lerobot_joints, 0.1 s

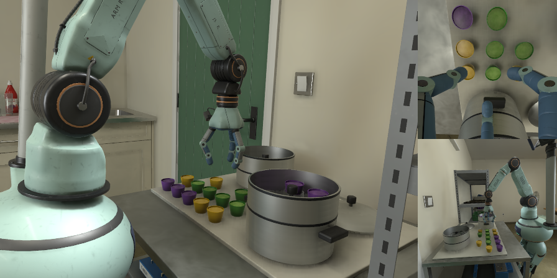R joints -7 16 123 -2 36 35, 387 46 162, 0 -1 -100, 90 -44 0, 66, tips 0 -41 147, 35 20 146, -36 21 147. Torso joints 306. Base. Camera -121 -662 394, 53 83 -19, 85 -53 3
{"j1.pos": -7.0, "j2.pos": 15.6, "j3.pos": 122.8, "j4.pos": -2.0, "j5.pos": 36.4, "j6.pos": 34.6, "grip.pos": 46, "thumb_x.pos": 0.0, "thumb_y.pos": -41.0, "thumb_z.pos": 146.6, "index_x.pos": 35.1, "index_y.pos": 20.5, "index_z.pos": 146.4, "middle_x.pos": -35.5, "middle_y.pos": 20.6, "middle_z.pos": 146.8, "t1.pos": 306.4, "forward.pos": 0.0, "left.pos": 0.0, "turn_left.pos": 0.0}

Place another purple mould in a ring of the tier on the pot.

{"j1.pos": -14.3, "j2.pos": 17.4, "j3.pos": 125.2, "j4.pos": -2.4, "j5.pos": 32.3, "j6.pos": 52.3, "grip.pos": 46, "thumb_x.pos": 0.0, "thumb_y.pos": -41.3, "thumb_z.pos": 146.6, "index_x.pos": 35.3, "index_y.pos": 20.5, "index_z.pos": 146.3, "middle_x.pos": -35.3, "middle_y.pos": 20.3, "middle_z.pos": 146.7, "t1.pos": 306.4, "forward.pos": -0.1, "left.pos": 0.1, "turn_left.pos": 0.0}
